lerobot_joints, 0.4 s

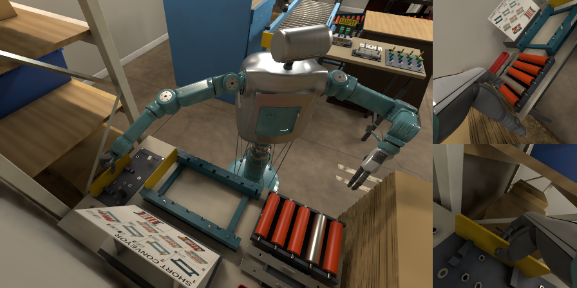R joints 40 78 -48 45 52 -59 104, 325 -841 74, 23 -13 -97, -49 -87 0, 19, tips 15 29 124, 21 64 125, 4 63 125. L joints 72 63 -50 114 85 -73 2, 480 240 247, 0 0 -100, -70 71 0, 96, tips 15 12 123, 21 -106 124, 4 -106 125. Torso joints 306. Base. Camera 903 -332 941, -65 2 -76, 2 100 1
{"right_j1.pos": 40.0, "right_j2.pos": 77.9, "right_j3.pos": -47.7, "right_j4.pos": 44.6, "right_j5.pos": 51.8, "right_j6.pos": -59.3, "right_j7.pos": 104.1, "right_grip.pos": 20, "right_thumb_x.pos": 15.1, "right_thumb_y.pos": 29.2, "right_thumb_z.pos": 124.0, "right_index_x.pos": 20.7, "right_index_y.pos": 63.9, "right_index_z.pos": 125.0, "right_middle_x.pos": 4.2, "right_middle_y.pos": 63.1, "right_middle_z.pos": 125.3, "left_j1.pos": 71.8, "left_j2.pos": 62.5, "left_j3.pos": -50.1, "left_j4.pos": 114.2, "left_j5.pos": 85.0, "left_j6.pos": -72.8, "left_j7.pos": 1.7, "left_grip.pos": 100, "left_thumb_x.pos": 15.2, "left_thumb_y.pos": 12.0, "left_thumb_z.pos": 123.1, "left_index_x.pos": 21.2, "left_index_y.pos": -105.7, "left_index_z.pos": 124.2, "left_middle_x.pos": 4.1, "left_middle_y.pos": -106.2, "left_middle_z.pos": 125.3, "t1.pos": 306.5, "forward.pos": 0.0, "left.pos": 0.0, "turn_left.pos": 0.0}

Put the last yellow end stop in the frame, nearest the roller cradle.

{"right_j1.pos": 39.9, "right_j2.pos": 77.6, "right_j3.pos": -47.7, "right_j4.pos": 44.3, "right_j5.pos": 51.6, "right_j6.pos": -59.1, "right_j7.pos": 104.2, "right_grip.pos": 9, "right_thumb_x.pos": 15.2, "right_thumb_y.pos": 34.1, "right_thumb_z.pos": 124.0, "right_index_x.pos": 20.8, "right_index_y.pos": 57.9, "right_index_z.pos": 125.1, "right_middle_x.pos": 4.2, "right_middle_y.pos": 55.3, "right_middle_z.pos": 125.4, "left_j1.pos": 71.8, "left_j2.pos": 62.5, "left_j3.pos": -50.1, "left_j4.pos": 114.2, "left_j5.pos": 85.0, "left_j6.pos": -72.8, "left_j7.pos": 1.8, "left_grip.pos": 100, "left_thumb_x.pos": 15.1, "left_thumb_y.pos": 12.0, "left_thumb_z.pos": 123.1, "left_index_x.pos": 21.2, "left_index_y.pos": -105.7, "left_index_z.pos": 124.2, "left_middle_x.pos": 4.1, "left_middle_y.pos": -106.2, "left_middle_z.pos": 125.3, "t1.pos": 306.5, "forward.pos": -0.1, "left.pos": -0.1, "turn_left.pos": 0.0}
